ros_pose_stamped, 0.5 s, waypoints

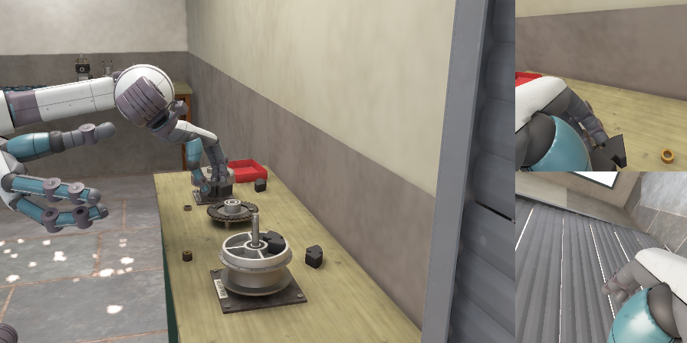R 618 -520 358, 99 -4 11, 1 -91 -41, 119, tips 21 -14 152, 30 130 154, 6 130 155. L 769 -37 165, 26 -18 -95, -59 -81 -1, 33, tips 22 -30 153, 30 -88 155, 6 -79 153. Base. Camera 765 -1168 541, 9 95 -30, 100 -10 -1
right_pose: {position: {x: 0.6179, y: -0.5202, z: 0.3580}, orientation: {x: -0.651, y: 0.152, z: -0.730, w: 0.143}}
right_gripper: {position: 0.1190}
right_thumb: {thumb_x: 0.0213, thumb_y: -0.0136, thumb_z: 0.1519}
right_index: {index_x: 0.0300, index_y: 0.1296, index_z: 0.1536}
right_middle: {middle_x: 0.0057, middle_y: 0.1303, middle_z: 0.1545}
left_pose: {position: {x: 0.7686, y: -0.0369, z: 0.1650}, orientation: {x: 0.938, y: -0.309, z: 0.154, w: 0.045}}
left_gripper: {position: 0.0333}
left_thumb: {thumb_x: 0.0215, thumb_y: -0.0302, thumb_z: 0.1528}
left_index: {index_x: 0.0299, index_y: -0.0883, index_z: 0.1550}
left_middle: {middle_x: 0.0058, middle_y: -0.0795, middle_z: 0.1526}
base: {forward: 0.0000, left: 0.0000, turn_left: 0.000}

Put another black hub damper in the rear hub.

right_pose: {position: {x: 0.6174, y: -0.5202, z: 0.3583}, orientation: {x: -0.651, y: 0.150, z: -0.730, w: 0.144}}
right_index: {index_x: 0.0300, index_y: 0.1295, index_z: 0.1536}
right_middle: {middle_x: 0.0057, middle_y: 0.1302, middle_z: 0.1545}
left_pose: {position: {x: 0.8126, y: -0.1561, z: 0.1613}, orientation: {x: 0.968, y: -0.169, z: 0.184, w: 0.030}}
left_gripper: {position: 0.0184}
left_thumb: {thumb_x: 0.0247, thumb_y: -0.0474, thumb_z: 0.1487}
left_index: {index_x: 0.0293, index_y: -0.0712, index_z: 0.1508}
left_middle: {middle_x: 0.0058, middle_y: -0.0790, middle_z: 0.1525}
base: {forward: 0.0001, left: 0.0000, turn_left: 0.000}
